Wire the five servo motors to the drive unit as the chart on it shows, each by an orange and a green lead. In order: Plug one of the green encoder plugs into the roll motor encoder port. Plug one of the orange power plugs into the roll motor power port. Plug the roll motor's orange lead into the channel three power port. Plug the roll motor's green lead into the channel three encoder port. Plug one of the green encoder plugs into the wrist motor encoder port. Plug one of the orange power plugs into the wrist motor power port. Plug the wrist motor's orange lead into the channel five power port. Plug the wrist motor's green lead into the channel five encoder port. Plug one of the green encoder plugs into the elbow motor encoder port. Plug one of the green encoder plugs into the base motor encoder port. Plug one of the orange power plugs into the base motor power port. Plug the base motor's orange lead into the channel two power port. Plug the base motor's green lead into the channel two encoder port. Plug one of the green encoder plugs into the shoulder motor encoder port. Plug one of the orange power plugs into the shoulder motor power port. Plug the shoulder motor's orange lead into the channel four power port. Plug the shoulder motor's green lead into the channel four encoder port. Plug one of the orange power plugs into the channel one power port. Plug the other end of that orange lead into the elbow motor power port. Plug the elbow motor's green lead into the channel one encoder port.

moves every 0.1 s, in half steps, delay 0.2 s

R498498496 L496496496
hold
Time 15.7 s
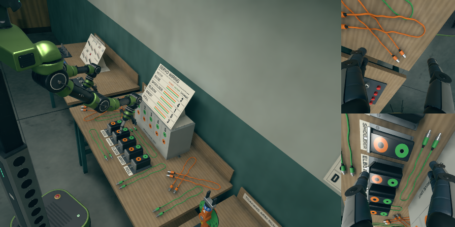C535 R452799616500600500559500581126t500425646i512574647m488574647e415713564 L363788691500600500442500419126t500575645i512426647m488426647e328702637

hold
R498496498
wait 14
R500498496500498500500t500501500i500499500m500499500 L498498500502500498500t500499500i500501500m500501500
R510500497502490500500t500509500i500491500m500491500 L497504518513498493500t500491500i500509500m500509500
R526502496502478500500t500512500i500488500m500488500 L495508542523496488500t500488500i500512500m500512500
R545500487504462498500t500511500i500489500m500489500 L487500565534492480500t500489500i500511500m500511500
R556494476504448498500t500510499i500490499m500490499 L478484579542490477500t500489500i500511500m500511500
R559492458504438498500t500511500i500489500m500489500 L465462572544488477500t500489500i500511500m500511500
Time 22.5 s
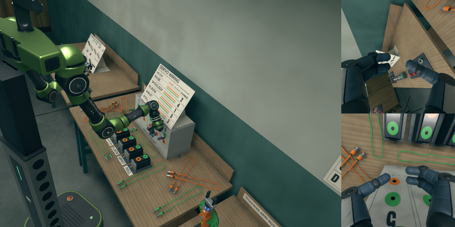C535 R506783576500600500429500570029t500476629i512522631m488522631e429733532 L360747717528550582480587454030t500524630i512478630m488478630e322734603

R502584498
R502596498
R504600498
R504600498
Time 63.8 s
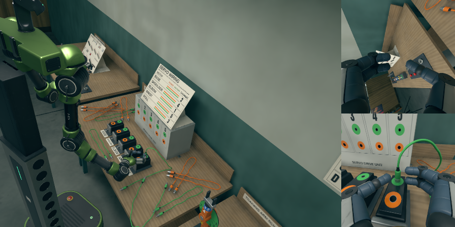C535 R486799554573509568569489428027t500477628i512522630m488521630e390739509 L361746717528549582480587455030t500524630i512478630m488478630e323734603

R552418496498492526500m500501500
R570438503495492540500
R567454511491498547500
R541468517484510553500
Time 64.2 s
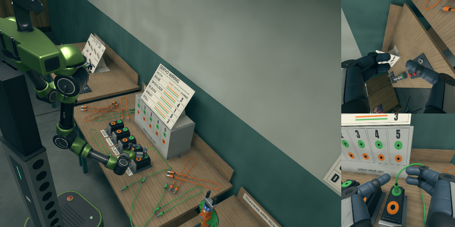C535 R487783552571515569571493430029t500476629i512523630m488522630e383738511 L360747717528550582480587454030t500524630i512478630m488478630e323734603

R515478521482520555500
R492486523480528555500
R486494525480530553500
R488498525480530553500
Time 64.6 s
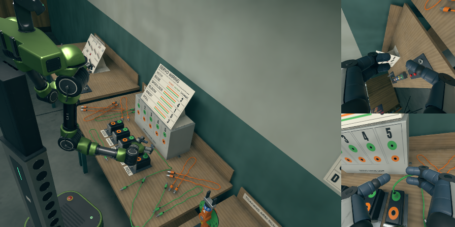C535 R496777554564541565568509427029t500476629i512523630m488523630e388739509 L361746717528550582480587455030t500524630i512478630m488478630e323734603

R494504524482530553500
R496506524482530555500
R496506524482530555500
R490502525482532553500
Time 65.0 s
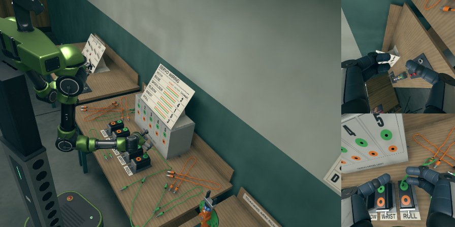C535 R494778559557568547550518415029t500476629i512523630m488523630e386738506 L360746717528550582480587454030t500524630i512478630m488478630e322734603

R486496525482532553500
R484486525482534553500
R486478525482536553500
R484470527482538553500
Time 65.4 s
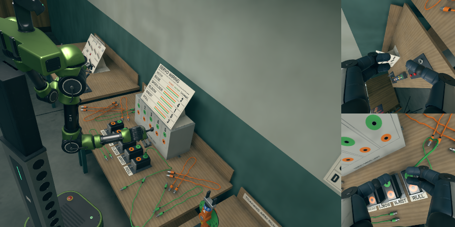C535 R493779563539587529526520406029t500476629i512523630m488523630e393739506 L361746717528550582480587454030t500524630i512478630m488478630e323734603

R484466529480538553500
R482462531480540551500
R482462529480538549500
R482466525483534543500
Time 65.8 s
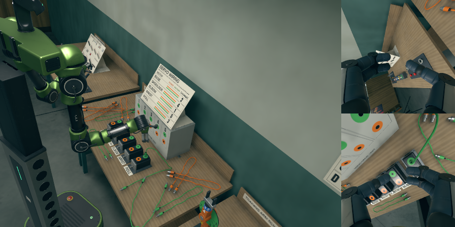C535 R490775567514598513500513401029t500476629i512523630m488523630e404740509 L360746717528550582480587454030t500524630i512478630m488478630e323734603

R485472519485528535500
R489482511490518521500
hold
hold
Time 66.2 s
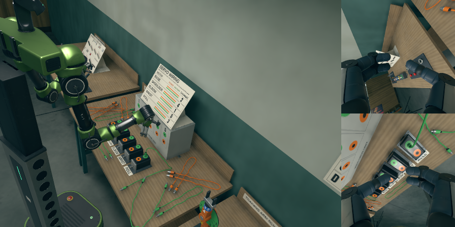C535 R486770572489599501478499403029t500476629i512523630m488523630e415739515 L361746717528550582480587454030t500524630i512478630m488478630e322734603

hold
hold
B500497500
B500489500
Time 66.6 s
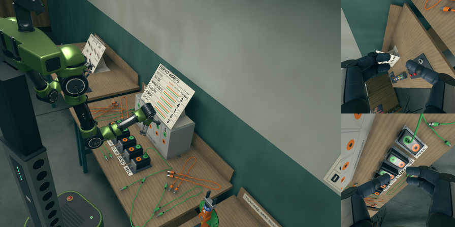C535 R486768572485599500474496404029t500476629i512523630m488523630e417738516 L360746717528550582480587454030t500524630i512478630m488478630e322734603

B500478500
B499467500
R509502491 B499457499
B499449499
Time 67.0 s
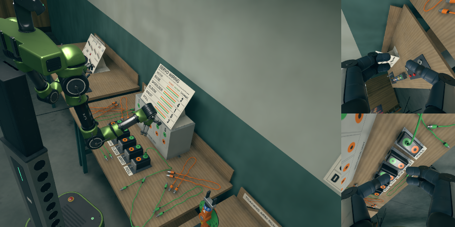C535 R488768571486599499474496404029t500476629i512523630m488523630e421738513 L363747715528550582481587454030t500524630i512478630m488478630e326734600

B499444499
B499441499
B499441499
B499443500
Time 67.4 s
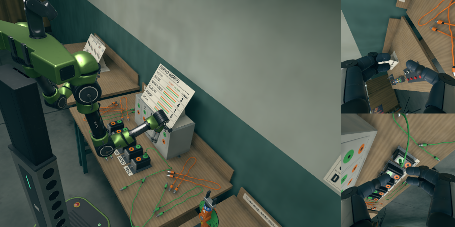C535 R507768556485599500474496404029t500476629i512523630m488523630e438738500 L382746701528549582480587455030t500524630i512478630m488478630e344734587

B499447500
B499453499
B499461499
B500471500
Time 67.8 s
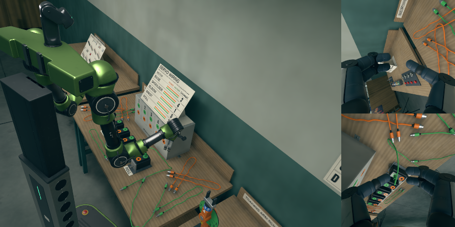C535 R527768541485599500474496404029t500476629i512523630m488523630e458738485 L403746686528549582480587455030t500524630i512478630m488478630e364734572

B500483500
hold
hold
hold
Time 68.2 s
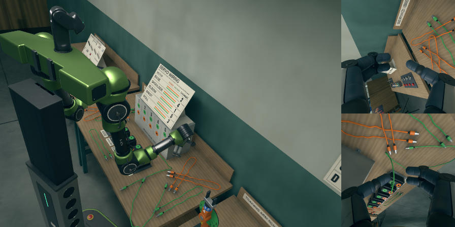C535 R539769532485599500474496404029t500476629i512523630m488523630e469738477 L414746677528549582480587455030t500524630i512478630m488478630e375734564

hold
hold
hold
hold
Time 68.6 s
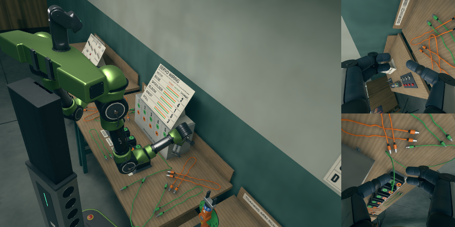C535 R537768533485599500474496404029t500476629i512523630m488523630e468738477 L412747679529550582480587454030t500524630i512478630m488478630e375734564

hold
hold
R496502500m500499500
R496522500t500501500i500499500
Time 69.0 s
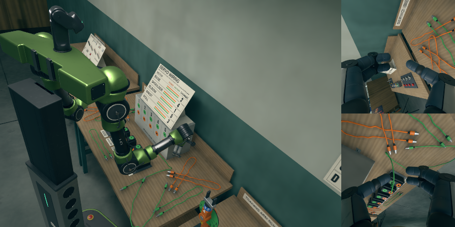C535 R538768532485599500474496404029t500476629i512523630m488523630e469738477 L414746678529549582480587455030t500524630i512478630m488478630e375734564

R498550498t500504498i500497499m500497499
R498580500t500501500i500499500m500499500
R498602500i500500501
R498616500i500501501m500501501
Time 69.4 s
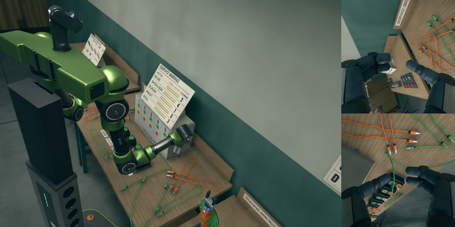C535 R538772533485599500474496404027t500477629i512522630m488522630e468738476 L413747678529550582480587455030t500524630i512478630m488478630e375734564

R496622500t500499501
R496622502
R496624502
R498622502
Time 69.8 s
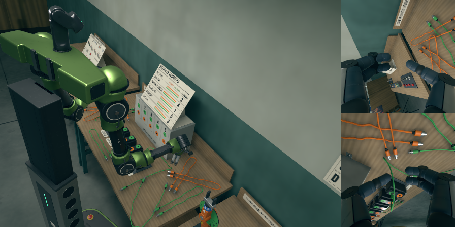C535 R538791533485599500474495404027t500478629i512522631m488522631e465739475 L413746678529550582480587455030t500524630i512478630m488478630e375734564

R498616500
R498598500
R496578498
R498546498
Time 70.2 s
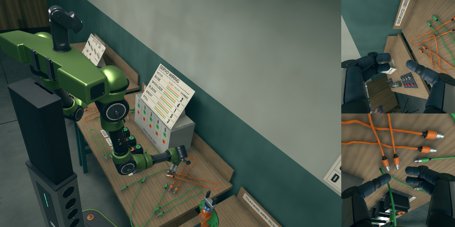C535 R537812534484599500474495404028t500477629i512522631m488522631e467739476 L413746678529550582480587455030t500524630i512478630m488478630e375734564

hold
hold
R498500498
hold
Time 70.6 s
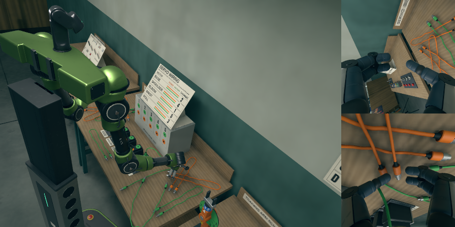C535 R537823534485599500474496404028t500477629i512522631m488522631e469738477 L413746678529550582480587455030t500524630i512478630m488478630e375734564

hold
R498500502498496494500t500508500i500492500m500491500
R496500502497492488500t500502499i500498499m500498499
R494500502497490484500t500509495i500493497m500493497
